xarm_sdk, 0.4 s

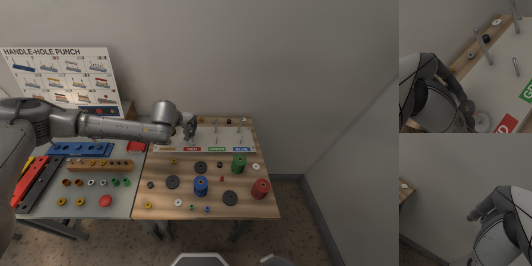R 435 -517 452, 0 0 -100, 100 0 0, 71, tips 9 -10 133, 17 108 136, 6 47 80, -11 44 72. L 634 33 79, -5 -11 -99, -91 42 0, 12, tips 17 -31 122, 18 -70 123, 7 -49 68, -11 -47 60. Base. Head 0 48. Camera 133 -2 649, 67 0 -74, 0 -100 0
right.set_servo_cartesian([434.5, -517.0, 452.2, -179.9, -0.1, 90.0])
right.set_gripper_position(585)
right.move_thumb(8.7, -10.1, 133.0)
right.move_index(16.8, 107.6, 135.7)
right.move_middle(6.3, 47.4, 80.2)
right.move_ring(-11.0, 43.5, 71.6)
left.set_servo_cartesian([633.9, 33.0, 78.7, 180.0, -6.7, -115.1])
left.set_gripper_position(97)
left.move_thumb(16.5, -31.3, 122.3)
left.move_index(18.3, -69.9, 123.5)
left.move_middle(6.9, -48.8, 67.6)
left.move_ring(-10.9, -47.0, 60.3)
base.move(0.0, 0.0, 0.0)
head.move(-0.1, 48.0)

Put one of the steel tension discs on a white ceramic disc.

right.set_servo_cartesian([434.6, -516.9, 452.2, -179.9, 0.0, 90.0])
right.set_gripper_position(586)
right.move_thumb(8.8, -9.9, 133.1)
right.move_index(17.1, 112.2, 134.4)
right.move_middle(6.6, 46.8, 80.9)
right.move_ring(-11.0, 43.5, 71.5)
left.set_servo_cartesian([633.1, 32.1, 73.4, 180.0, -6.7, -115.1])
left.set_gripper_position(0)
left.move_thumb(16.5, -37.0, 120.2)
left.move_index(19.2, -64.0, 121.5)
left.move_ring(-10.9, -47.1, 60.3)
